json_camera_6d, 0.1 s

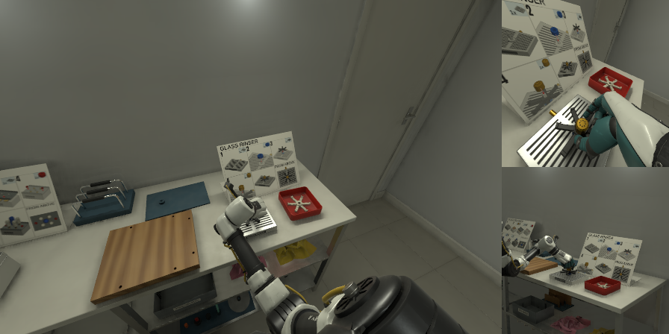R -4 192 804, -24 53 81, 81 -36 47, 23, tips 15 20 124, 15 73 125, 6 43 73, -10 40 63, -21 39 59. Base. Head -36 36. Camera 705, 0 -81 -59
{"arm": {"position": [-0.004, 0.192, 0.804], "rotation": [-0.539, -0.770, 0.342, 0.807, -0.356, 0.472], "gripper": 0.023, "thumb": [0.015, 0.020, 0.124], "index": [0.015, 0.073, 0.125], "middle": [0.006, 0.043, 0.073], "ring": [-0.010, 0.040, 0.063], "little": [-0.021, 0.039, 0.059]}, "base": [0.000, 0.000, 0.000], "head": [-0.622, 0.627]}

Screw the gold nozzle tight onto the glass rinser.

{"arm": {"position": [-0.004, 0.190, 0.805], "rotation": [-0.880, -0.442, 0.175, 0.418, -0.544, 0.728], "gripper": 0.023, "thumb": [0.015, 0.020, 0.124], "index": [0.015, 0.074, 0.125], "middle": [0.006, 0.043, 0.073], "ring": [-0.010, 0.040, 0.066], "little": [-0.021, 0.039, 0.059]}, "base": [0.000, 0.000, 0.000], "head": [-0.620, 0.626]}
